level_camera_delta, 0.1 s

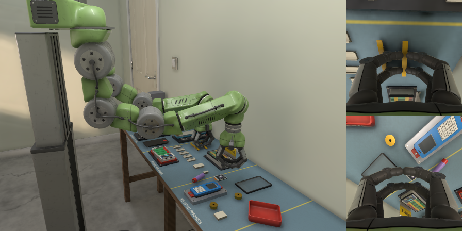R 219 490 854, 0 100 0, -97 0 24, 0, tips 18 -9 130, 18 4 130, -18 6 130, -18 -7 130. L 155 574 1214, 1 100 0, 91 -1 42, 4, tips 18 11 131, 18 -10 131, -18 -10 131, -18 11 131. Base. Camera 580, 0 32 95, 100 0 0

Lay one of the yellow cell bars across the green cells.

R500500500t500501499i500498498m500497499r500503499 L499489499500500500496t500495497i500510494m500511494r500489493 B500500500
